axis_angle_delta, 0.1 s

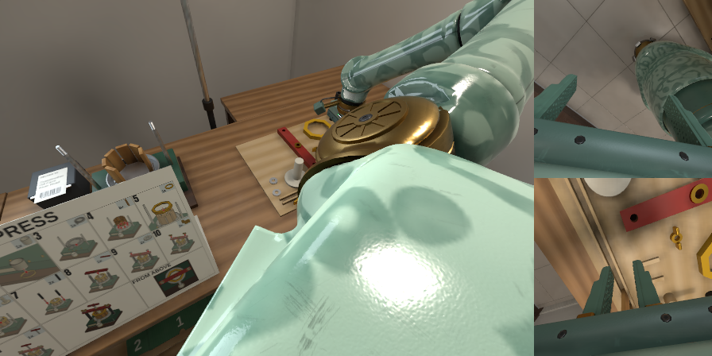R 126 -622 954, 0 0 -100, 75 -67 0, 26. L 154 336 782, -1 0 -100, 0 -100 0, 110. Base. Head -63 51. Camera 87 -68 1408, 29 -57 -77, -89 -46 0

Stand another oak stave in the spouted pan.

right position: -4.2 -3.2 -0.4; rotation: 0.01 -0.02 1.00 2.5
left position: 0.0 0.0 0.0
base: 0.0 0.0 0.0
